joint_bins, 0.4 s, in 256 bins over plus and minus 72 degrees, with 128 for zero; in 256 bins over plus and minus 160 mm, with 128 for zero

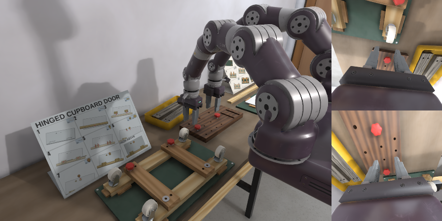R joints 2 43 31 75 0 31 -92, 505 -208 122, 0 0 -100, -100 0 0, 43. L joints -26 54 23 62 0 41 -63, 506 -32 122, -1 1 -100, 100 0 -1, 43. Torso joints 843. Base. Camera -52 645 636, 65 -60 -47, -69 -72 -3

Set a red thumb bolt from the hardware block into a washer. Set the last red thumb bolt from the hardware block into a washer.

127 128 128 128 127 128 129 115 129 127 128 129 128 127 127 116 128 144 69 128
